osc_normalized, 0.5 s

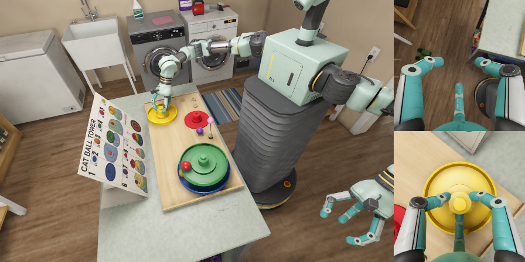R 584 -326 55, 39 18 -90, -6 -97 -22, 39, tips 0 -26 146, 24 14 146, -24 14 146. L 373 521 178, 57 2 -82, 45 -85 28, 69, tips 0 43 146, 37 -21 146, -37 -21 146. Camera 770 490 759, -29 -60 -74, -87 48 -5

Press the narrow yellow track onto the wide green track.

[-0.010, 0.265, 0.271, -0.003, 0.007, 0.156, 0.66, 0.000, 0.000, 0.000, 0.000, 0.000, 0.000, 0.000, 0.000, 0.000, 0.000, -0.002, 0.001, 0.000, 0.000, 0.000, 0.03, 0.000, 0.000, 0.000, 0.000, 0.000, 0.000, 0.000, 0.000, 0.000]
